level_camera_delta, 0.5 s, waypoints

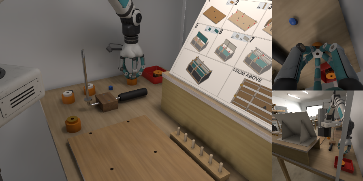R -21 410 965, 0 100 0, 84 0 54, 27, tips 0 -22 146, 22 -8 146, 13 17 146, -12 17 146, -21 -7 146. Base. Camera 455, 0 45 89, 100 0 0

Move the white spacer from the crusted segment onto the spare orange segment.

R501500500500500500504t500498501i501500500m501501500r499501500l498499501 B500500500
